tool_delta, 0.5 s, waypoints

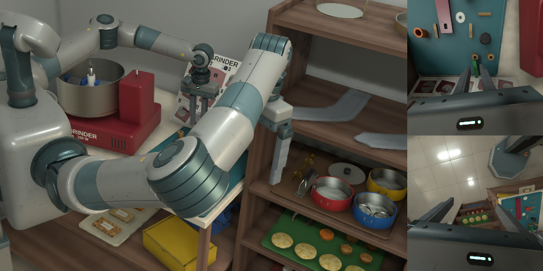R 154 626 898, 0 100 0, -60 0 80, 128. L 43 922 1553, 1 100 -1, -92 1 40, 28. Base. Camera 1012, 4 53 85, 100 -7 0

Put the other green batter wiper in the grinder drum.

R500500500 L500501536500500500500 B500500500
